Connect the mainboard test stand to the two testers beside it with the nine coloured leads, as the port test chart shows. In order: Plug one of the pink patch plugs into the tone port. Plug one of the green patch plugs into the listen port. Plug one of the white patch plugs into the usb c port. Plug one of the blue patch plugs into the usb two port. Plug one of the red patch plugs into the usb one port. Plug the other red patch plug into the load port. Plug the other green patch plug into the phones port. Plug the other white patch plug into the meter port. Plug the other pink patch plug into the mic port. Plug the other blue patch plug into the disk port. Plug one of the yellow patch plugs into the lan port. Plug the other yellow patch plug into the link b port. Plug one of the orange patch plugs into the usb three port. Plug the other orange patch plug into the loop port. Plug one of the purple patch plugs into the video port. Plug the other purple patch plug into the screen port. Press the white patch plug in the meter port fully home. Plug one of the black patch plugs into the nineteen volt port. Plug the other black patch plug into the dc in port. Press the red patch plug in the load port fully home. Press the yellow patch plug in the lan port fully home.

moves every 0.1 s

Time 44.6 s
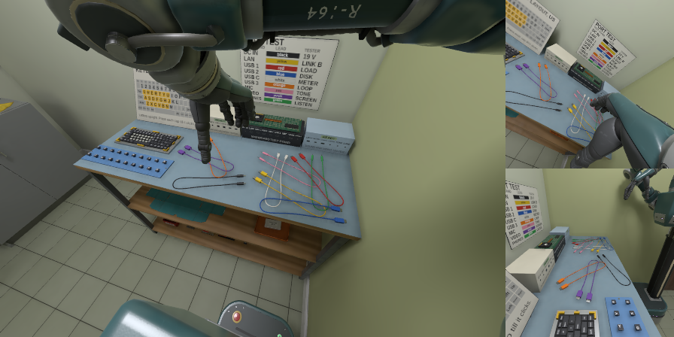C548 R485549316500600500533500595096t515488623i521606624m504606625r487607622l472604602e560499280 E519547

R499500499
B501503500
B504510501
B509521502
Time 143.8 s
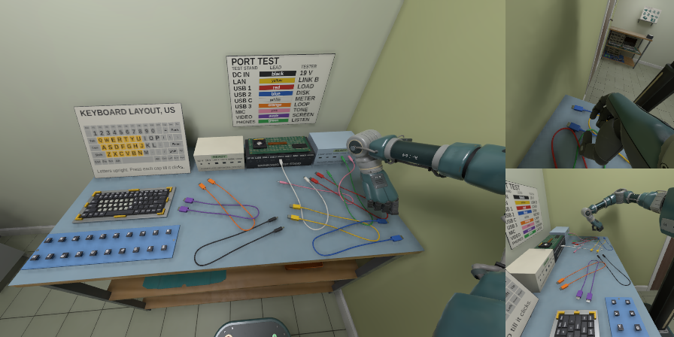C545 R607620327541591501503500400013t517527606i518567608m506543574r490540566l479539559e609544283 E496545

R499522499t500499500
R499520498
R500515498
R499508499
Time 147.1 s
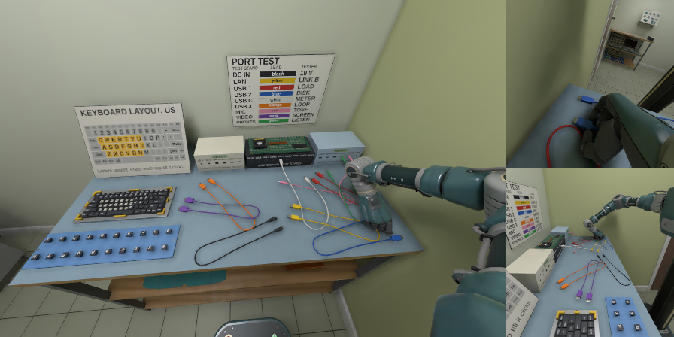C545 R613642322540591497503495400011t518528606i518566607m506543575r490540566l479539559e609555286 E496545

R500500501
Rt501497501
hold
Rt500501501i500498500
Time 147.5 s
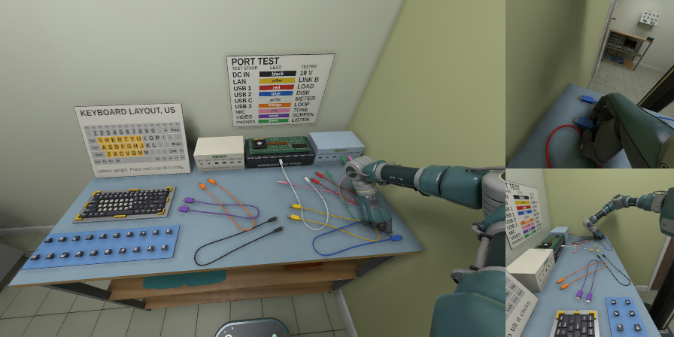C545 R613642322540591497503495400011t518529606i518566607m506543575r490540566l479539559e608555286 E496545

Rt499503500i500495500
Rt499504500
Ri500495500
Ri501495500
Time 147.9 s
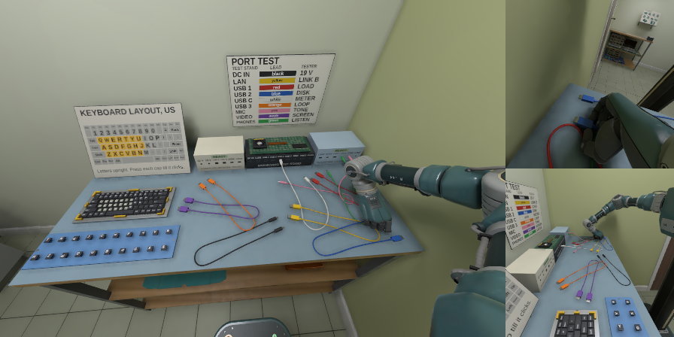C545 R613642322540591497503495400006t518531606i518562608m506543575r490540566l479539559e608555286 E496545

Rt500503500i501495500
Rt500502499i501497499m500500499
Rt501510495i502490494m500500497r500500498l500500498
Rt501517491i503484490r500500497
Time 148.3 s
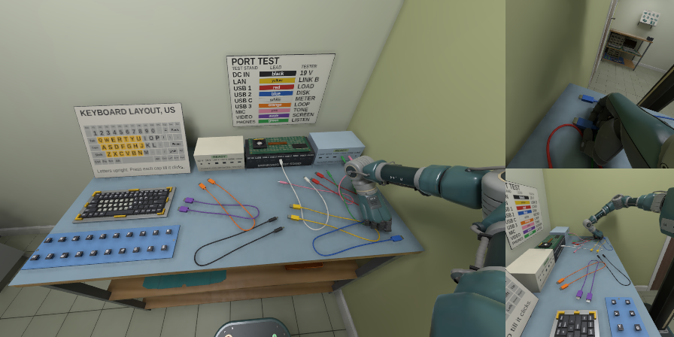C545 R613642322540591497503495400004t518532606i519559608m506543573r490540565l479539559e608555286 E496545

Rt502519490i503483489m500500497r500500497l500500497
Rm500500497r500500497
Ri504482489m500500497r500500497l501501498
Rm500500497r500500497l501501498
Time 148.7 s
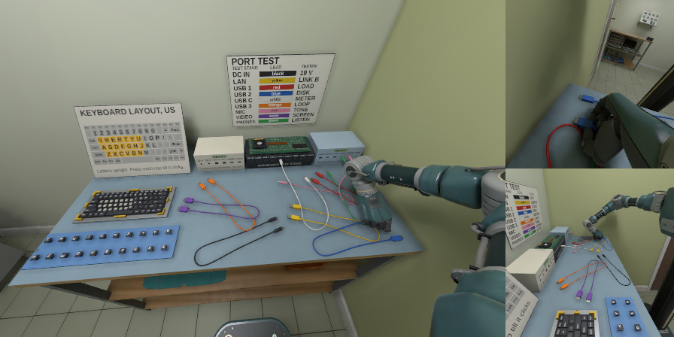C545 R613642322540591497503495400004t518533606i518559608m506543569r490540561l479540556e608555286 E496545

Rt501519489m500500497r500500497l500501498
hold
Rm500500497r500501497l500500498
R500499498
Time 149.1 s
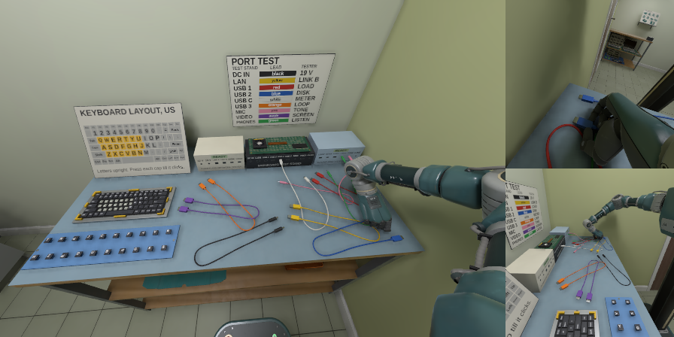C545 R613642322540591497503495400003t518533607i518559608m506543565r490540558l479541553e608555286 E496545

R500493498m500501497l500501498
R500485498
R499473499502500500500t502518490i504483489r499501499
R496464500503499500500t501513493i503487492m500501499l500501499
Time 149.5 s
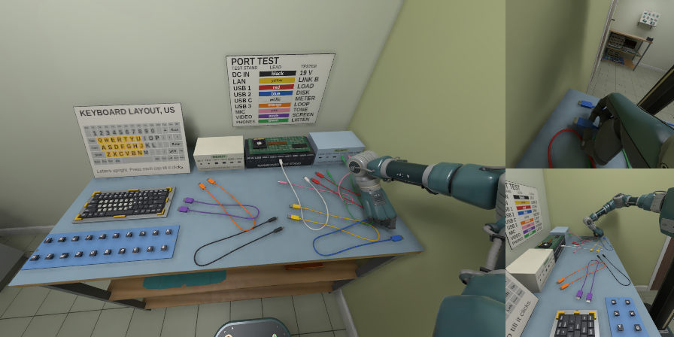C545 R613637322540591497503496400004t518533607i518559609m506544563r490541556l478542551e610552283 E496545

R485463505504493500500t500509496i502490495m500501499r500501499
R472469511503486500500t501510495i502489494r500502499
R459482518502479499500i500490495
R450493523500475499500
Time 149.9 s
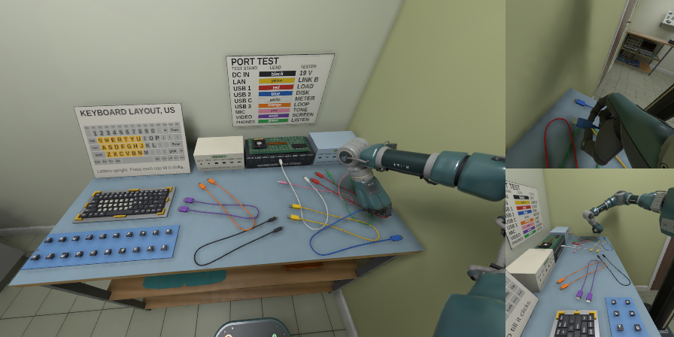C545 R601624329539591511525500403004t518533607i518559609m506545562r490543555l478542551e609547283 E496545

R447498524500473499500e475491530
R447499523500472500500i502489494
R447498523500472500500
R447499523500472500500i502490494
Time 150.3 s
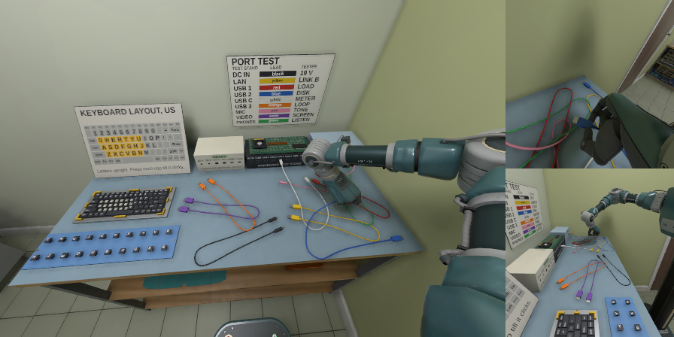C545 R579624339533591525561499421004t518533607i518559609m506545562r490543555l478542551e598545296 E496545

R447499524500472500500
R447499523500472501500t500509495
R448498524501472501500
R448498524501472500500e468494519
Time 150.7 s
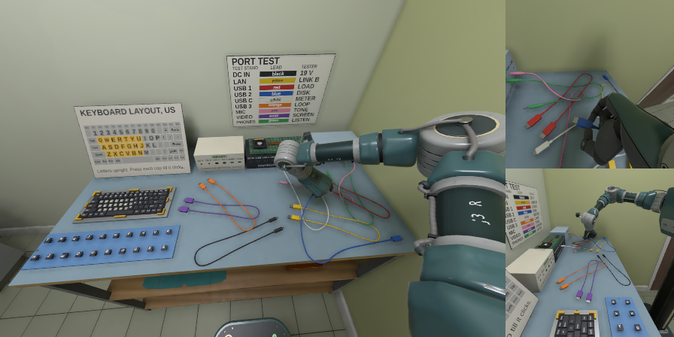C545 R557624350520591535587500451004t518533607i518559609m506545562r490543555l478542551e586543305 E496545

R448498524500472500500t500510495i502489494
R448498524500472500500i502490495
R448499524501472500500t501511494i502488493
R450499524501473500500t502513494i503486492
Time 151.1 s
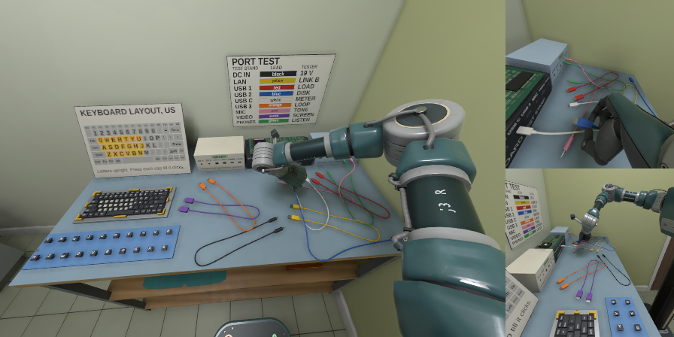C545 R538624359507592540599500484004t517533606i518559609m506545562r490543555l478542551e573542312 E496545

R458503527501478500500t502515492i503485490
R469509529500484500500t502517491i504483489
R483512526500491501500t502518490i503482488
R493512520t502519489i503481487
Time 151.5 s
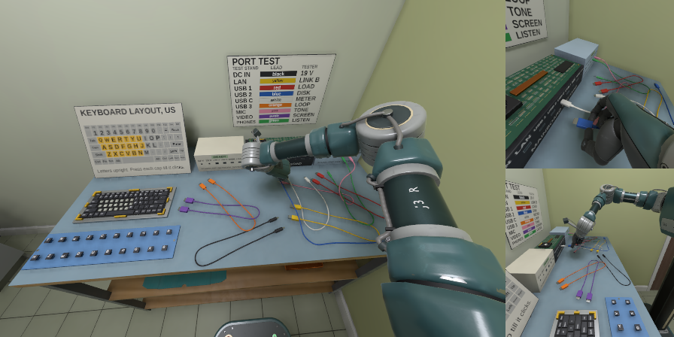C545 R524628371497592540600500508004t517533607i519559609m506545562r490543555l478542551e563544315 E496545

R499507511
Rt503517490i503483488
Rt502513494i502487492
Rt502509496i502490495
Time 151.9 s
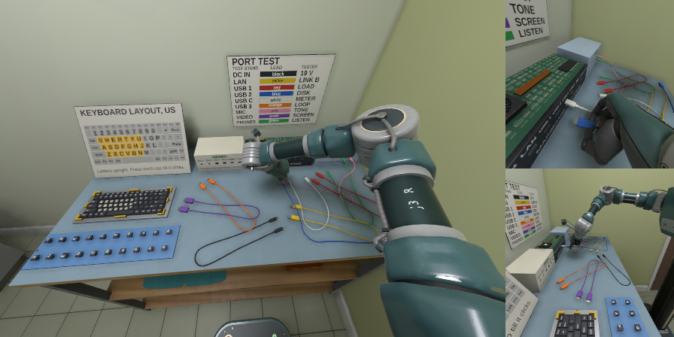C545 R524629373496592540600500508004t517533607i518559609m506545562r490543555l478542551e562546316 E496545

Rt501509496
Ri502490494
hold
hold
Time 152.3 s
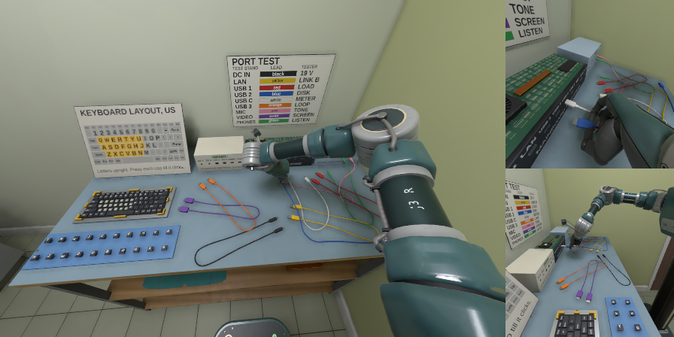C545 R524629373496592540600500508004t517533607i519559609m506545562r490543555l478542551e562546316 E496545

R500499502501503500500
R500500506502506501500
R499502510502507501500
R500503513501507501500
